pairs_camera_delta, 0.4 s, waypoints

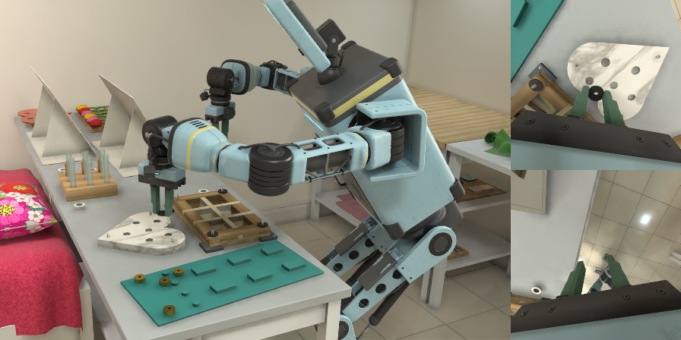R -119 -106 2109, -3 94 34, 54 -28 79, 40. L -236 101 1582, -3 94 34, -91 -17 39, 26. Base. Camera 727, 3 -94 -34

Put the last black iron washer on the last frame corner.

R: position x=+0 y=+0 z=+0 | L: position x=+3 y=-52 z=+149 rotation rx=-0.1 ry=+3.1 rz=+0.8 grip=-26 | base forward=+0 left=+0 turn_left=+0.0
